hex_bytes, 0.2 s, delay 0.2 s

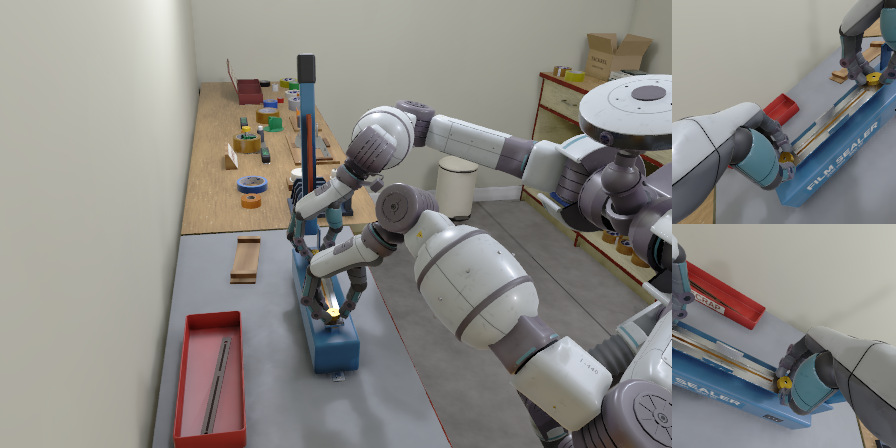R -25 602 1071, 2 100 -1, -100 1 -10, 15, tips 15 44 151, 34 77 153, 8 81 153. L 15 601 845, 1 100 0, 100 -1 -5, 13, tips 26 -42 152, 34 -78 154, 8 -73 153. Base. Camera 708, 1 45 89, 100 -3 0

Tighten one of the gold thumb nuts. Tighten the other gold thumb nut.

80A8058087E98179CEDC97F87D58028088267FD8008187FC8017FF7F88108099B7DC08088298028017EE80180A7F0804800800800
